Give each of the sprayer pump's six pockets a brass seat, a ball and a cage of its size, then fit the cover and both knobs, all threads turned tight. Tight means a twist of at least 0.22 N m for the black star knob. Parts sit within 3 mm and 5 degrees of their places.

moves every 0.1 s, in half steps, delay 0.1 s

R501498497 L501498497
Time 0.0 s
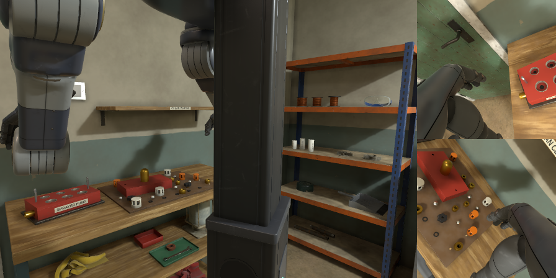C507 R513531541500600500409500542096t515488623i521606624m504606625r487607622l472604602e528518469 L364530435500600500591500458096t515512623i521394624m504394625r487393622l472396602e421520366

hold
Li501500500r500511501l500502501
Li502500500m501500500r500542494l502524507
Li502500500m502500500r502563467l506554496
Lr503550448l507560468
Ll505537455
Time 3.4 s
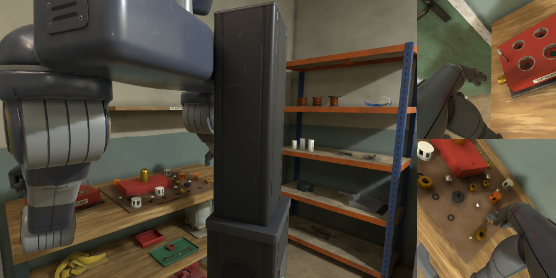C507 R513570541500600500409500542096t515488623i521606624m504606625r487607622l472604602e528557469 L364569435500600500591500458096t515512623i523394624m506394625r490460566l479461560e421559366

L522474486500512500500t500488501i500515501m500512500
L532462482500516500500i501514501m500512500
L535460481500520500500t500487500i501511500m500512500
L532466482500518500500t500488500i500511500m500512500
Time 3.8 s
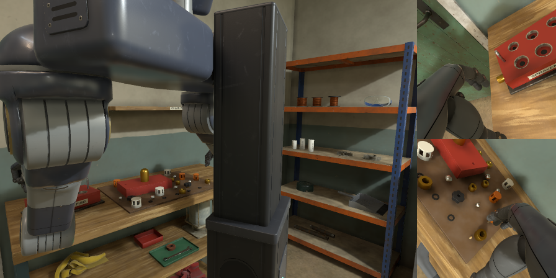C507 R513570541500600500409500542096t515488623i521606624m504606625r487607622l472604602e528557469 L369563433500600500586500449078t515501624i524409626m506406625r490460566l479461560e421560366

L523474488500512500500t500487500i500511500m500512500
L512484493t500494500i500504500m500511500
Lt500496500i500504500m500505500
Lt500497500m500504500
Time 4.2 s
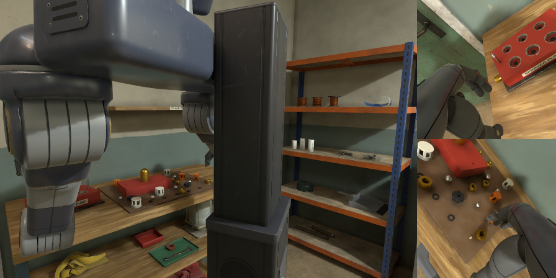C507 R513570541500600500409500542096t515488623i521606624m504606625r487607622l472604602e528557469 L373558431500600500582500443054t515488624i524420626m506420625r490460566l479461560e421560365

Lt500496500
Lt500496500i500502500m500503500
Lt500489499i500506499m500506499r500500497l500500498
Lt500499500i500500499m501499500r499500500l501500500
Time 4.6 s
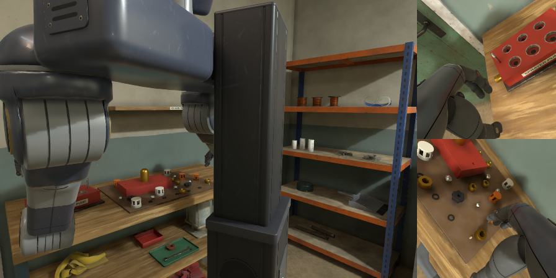C507 R513570541500600500409500542096t515488623i521606624m504606625r487607622l472604602e528557469 L373558431500600500582500443046t515484624i524423626m506423625r490460566l479461560e421560366

L502498495t500502500i500498500r500500501
Ll500500501
Lm500499500
hold
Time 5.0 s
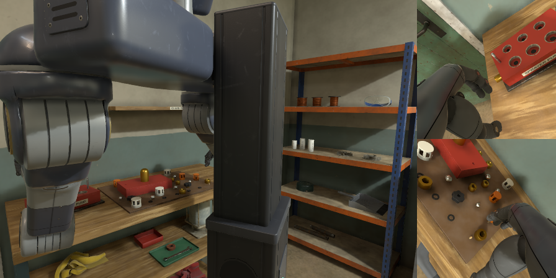C507 R513570541500600500409500542096t515488623i521606624m504606625r487607622l472604602e528557469 L373558431500600500582500443047t515484624i524422625m507422625r490460566l478461560e421560365

hold
B500498499
B501493496
B501486492
B502478488
B502471485
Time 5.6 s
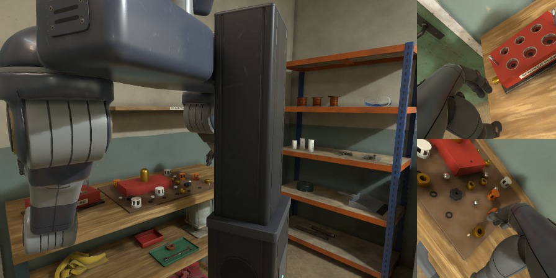C507 R516570543500600500410500543096t515488623i521606624m504606625r487607622l472604602e530557471 L375558434500600500582500442047t515484624i524422625m507422625r490460566l478461560e422560369

B503464481
B503458478
B503452475
B503448472
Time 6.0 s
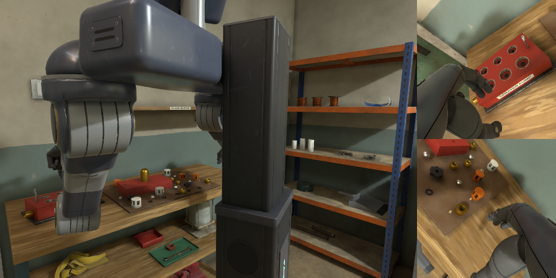C507 R531570556500600500412500548096t515488623i521606624m504606625r487607622l472604602e541557483 L384558455500600500578500438047t515484624i524422625m507422625r490460566l478461560e428560387

B504445470
B504442469
B504440468
B503439467
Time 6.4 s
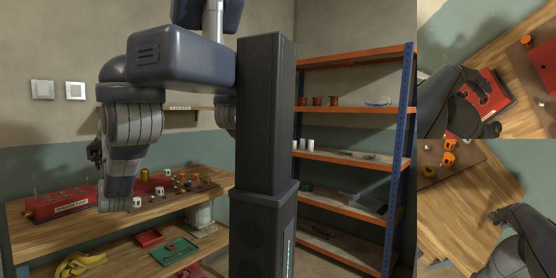C507 R557570574500600500417500556096t515488623i521606624m504606625r487607622l472604602e561557501 L402558487500600500572500431047t515484624i524422625m507422625r490460566l478461560e439560415

B504439467
B504439468
B504441469
B503444470
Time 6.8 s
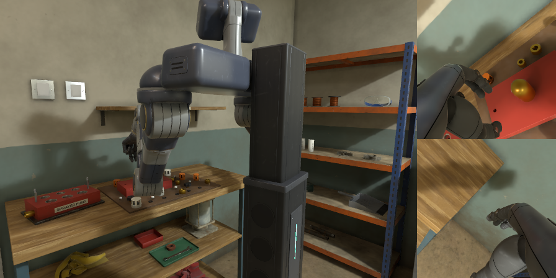C507 R588570592500600500423500564096t515488623i521606624m504606625r487607622l472604602e584557518 L425558520500600500565500424047t515484624i524422625m507422625r490460566l478461560e454560445

B503448472
B503453474
B503458477
B503464481
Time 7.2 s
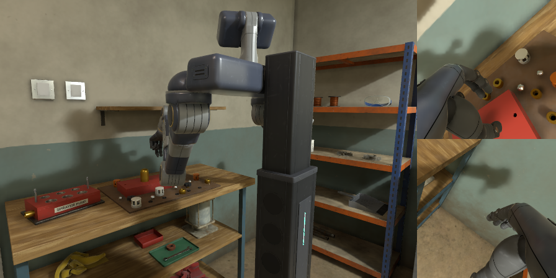C507 R616570605500600500429500570096t515488623i521606624m504606625r487607622l472604602e606557531 L447558547500600500558500419047t515484624i524422625m507422625r490460566l478461560e470560470

B503471484
B502478488
B501485492
R498496494 B500492496
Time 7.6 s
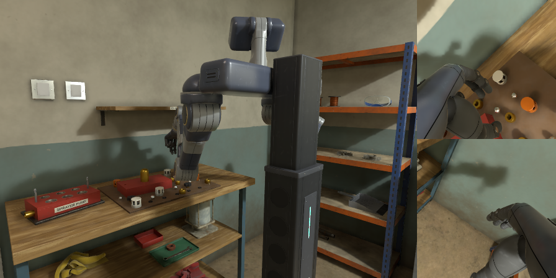C507 R632570611500600499432500574096t515488623i521606624m504606625r487607622l472604602e618557538 L461558562500600500554500416047t515484624i524422625m507422625r490460566l478461560e480560483

hold
hold
hold
hold
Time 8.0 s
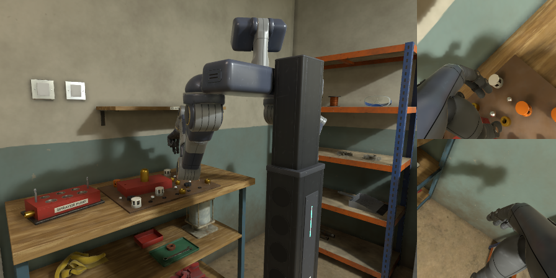C507 R635570611500600500433500574096t515488623i521606624m504606625r487607622l472604602e620557539 L463558564500600500554500416047t515484624i524422625m507422625r490460566l478461560e482560485

hold
hold
hold
hold
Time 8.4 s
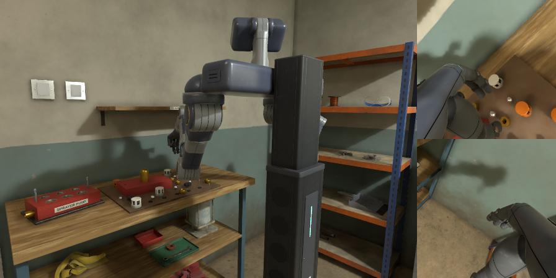C507 R635570611500600500433500574096t515488623i521606624m504606625r487607622l472604602e620557539 L463558564500600500554500416047t515484624i524422625m507422625r490460566l478461560e482560485

L491518495500506500500t500499500
L484542492500510500500t500492499i500504499m500504499r500500499l500500499
L476562488500514500500t500497500i500503500m500503500r499500500l501500500
L470574486502518499500t500491499i500505500m500505499r500500499l501500499
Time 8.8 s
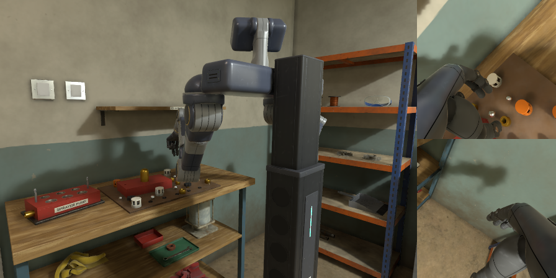C507 R635570611500600500433500574096t515488623i521606624m504606625r487607622l472604602e620557539 L461562563500600499550500414044t515482624i524423625m507423625r490460566l478461560e481562483

L470578484502520499500t500502500i500499500m500499500r500500501l501500500
L472574486502518499500i500499500m500499500
L479558491500514500500t500504501i500499500m500499501
L487542495500508500500t500502501
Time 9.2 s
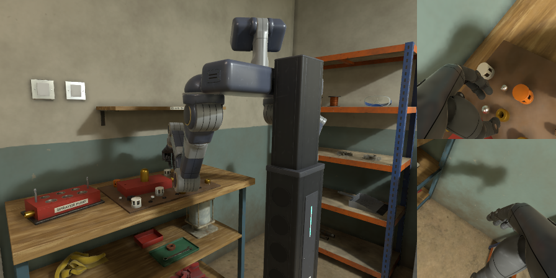C507 R635570611500600500433500574096t515488623i521606624m504606625r487607622l472604602e620557539 L455579561500600500538500407039t515479624i524425625m507425625r490460566l479461559e481569473

L494520496
Lr500500499
hold
hold
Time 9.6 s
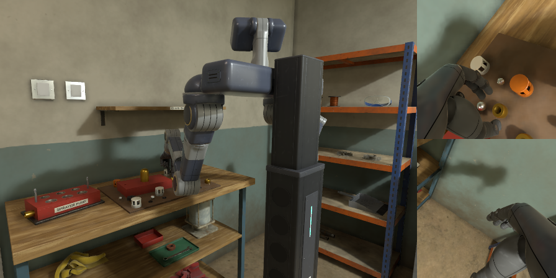C507 R635570611500600500433500574096t515488623i521606624m504606625r487607622l472604602e620557539 L453585561500600500535500406041t515481625i524425625m507425625r490460566l479461559e481570470

L501518497t500495500i500503500m500505500
L501534497t500494500i500504500
L501534497i500504500m500505500
L501524497t500495500i500504500m500505500
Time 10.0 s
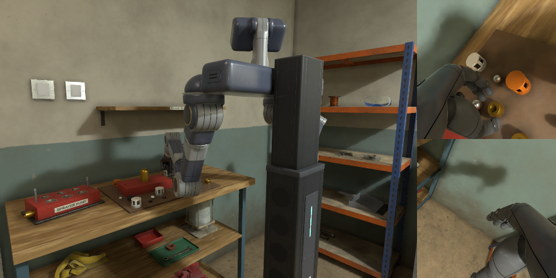C507 R635570611500600500433500574096t515488623i521606624m504606625r487607622l472604602e620557539 L454589561500600500535500406033t515477625i524428625m507430625r490460566l479461559e482571469

L501512497t500495500i500504500m500505500
Lt500495500i500504500m500506500
Lt500495500i500504500m500506500
Lt500495500i500504500m500506500
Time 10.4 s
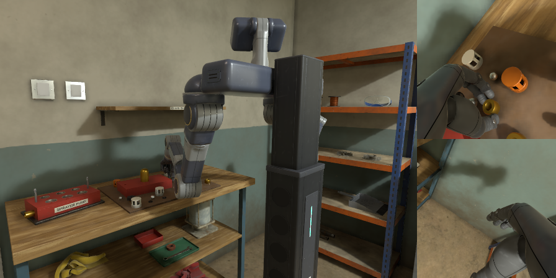C507 R635570611500600500433500574096t515488623i521606624m504606625r487607622l472604602e620557539 L454592561500600500535500406022t515472625i524433625m507436626r490460566l479461559e483572468

Lt500500499i500504500m500500499
Li500504500
Lt500494499i500501500m500504499
Lt501488497i499502499m499507498r500500498l500500499
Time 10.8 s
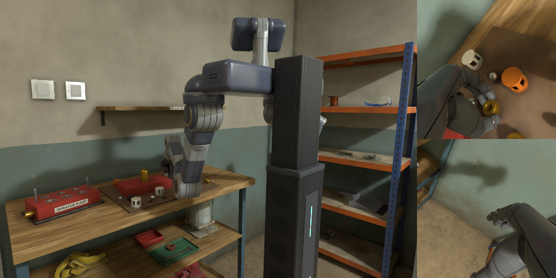C507 R635570611500600500433500574096t515488623i521606624m504606625r487607622l472604602e620557539 L454592561500600500535500406021t515473624i524437626m507436625r490460566l479461559e483572468

L498494496t501489498i499501499m500506499r500500497l500500497
L494472492t500489497i499503499r500500497
L486446482500498500500t500489498i500504499m500507498r500500497l501500497
L473428466500492500500t500488497i500505499m499508497r500500497
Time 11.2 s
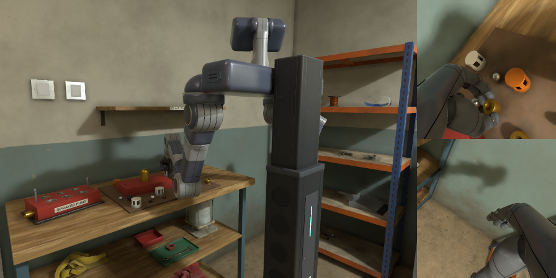C507 R635570611500600500433500574096t515488623i521606624m504606625r487607622l472604602e620557539 L453588560500600500535500406019t516470624i523436625m507437626r490460563l479461557e482571468

L460420450500488500500t500487497i499506499r500500497l501499498
L451424438500486500500t500486496i499506498m499509496r500500497l500500498
L445430434500484500500t500484495i499507498l500500498
L436444429500482500500m500509496r500499497l500500498
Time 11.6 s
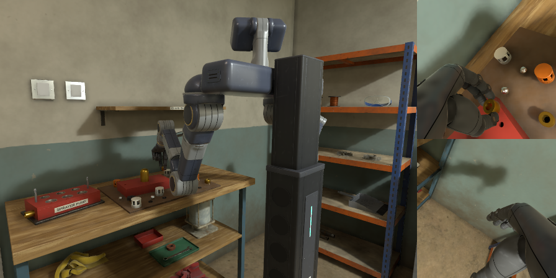C507 R635570611500600500433500574096t515488623i521606624m504606625r487607622l472604602e620557539 L444572549500600500543500410017t516469625i524436625m506438626r490460559l479461554e479570470

L428456426500482500500i499506498l500499498
L424468426500482500500
L421478425500482500500
L421486425498484501500r499499499l500499499
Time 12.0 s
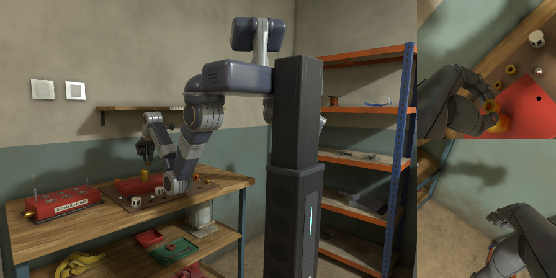C507 R635570611500600500433500574096t515488623i521606624m504606625r487607622l472604602e620557539 L428563534500600501555501417017t516469625i524436625m506438626r491459557l479460552e473568469

L419492425498484501500
L415498427500484500500
L416502429500484500500r500498499l500499500
L416504429500484500500t499490497i499504499m500507497
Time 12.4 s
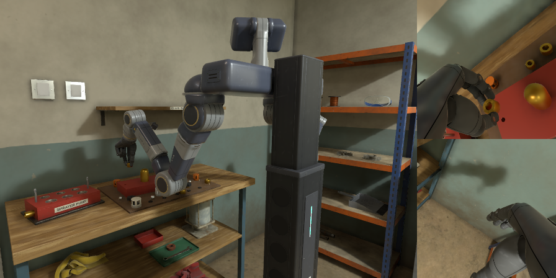C507 R635570611500600500433500574096t515488623i521606624m504606625r487607622l472604602e620557539 L410562518500600500565500424017t516469625i524436625m506438626r490459556l478459551e468567466

L415506427500484500500t499489497m500508497
L415508427500482500500
L416508429500482500500m500507497
L415510431500484500500t499487497i499505499m500508497
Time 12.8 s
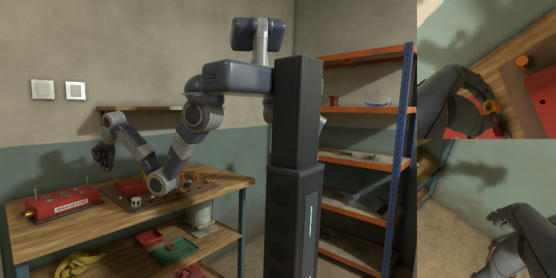C507 R635570611500600500433500574096t515488623i521606624m504606625r487607622l472604602e620557539 L392564503501600500574500433018t516470625i524436625m506438626r490457556l478458551e461565463

L413510432501484502500t499486496m500509496
L413512432499484503500t499484495i499506498
L414516434499484503500
L413520437500482500500
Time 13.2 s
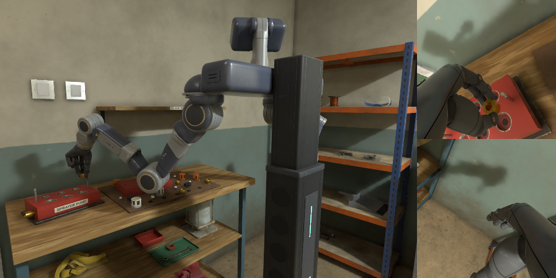C507 R635570611500600500433500574096t515488623i521606624m504606625r487607622l472604602e621557539 L373567488500600500582500442017t515470625i523437625m507438626r490457556l478458551e454561459

L413524441500482500500m499510496
L413530447501484502500
L418536454501486502500
L435534464501488502500
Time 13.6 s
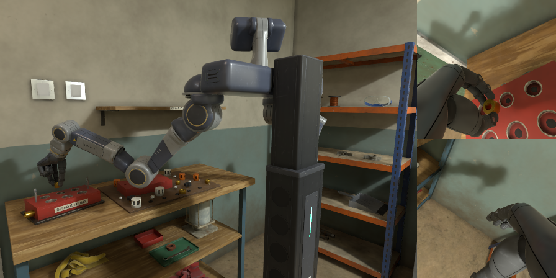C507 R635570611500600500433500574096t515488623i521606624m504606625r487607622l472604602e621557539 L354573476501600500588499453017t515469625i523437625m506438626r490457556l478458551e445555456

L458528476499492503500
L480516489499496503500
hold
Lt499487497i499505499m500509496
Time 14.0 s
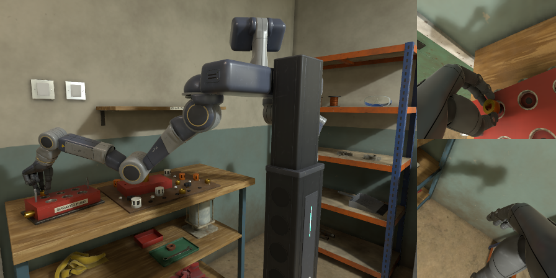C507 R635570611500600500433500574096t515488623i521606624m504606625r487607622l472604602e621557539 L345578472500600500590500457017t515469625i523437625m506438626r490457556l478458551e441550453

Lt499490497i500504499m500508496
hold
hold
Lt500488497i499503499
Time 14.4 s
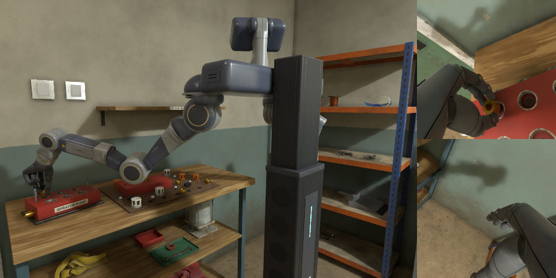C507 R635570611500600500433500574096t515488623i521606624m504606625r487607622l472604602e621557539 L346578472500600500590500457018t515470625i524437625m506438625r490457556l478458551e441551453

hold
hold
L502504499
L502508499
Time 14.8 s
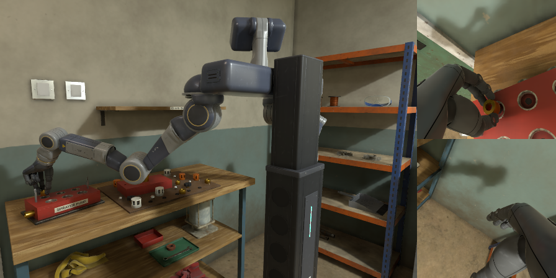C507 R635570611500600500433500574096t515488623i521606624m504606625r487607622l472604602e621557539 L346578472500600500590500457018t515470625i524437625m506438625r490457556l478458551e441551453

L502512499
L501514497
hold
L501502497
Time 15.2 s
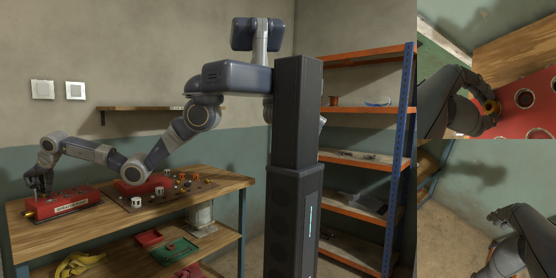C507 R635570611500600500433500574096t515488623i521606624m504606625r487607622l472604602e621557539 L346581472500600500590500457018t515470625i524437625m506438625r490457556l478458551e442552453

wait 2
Lt500494499i500502500m500504499
L502498499t500501500i500501500m500501500
L502496499t500502500i500499500m500499500
L501492497t500503500i500497500m500497500
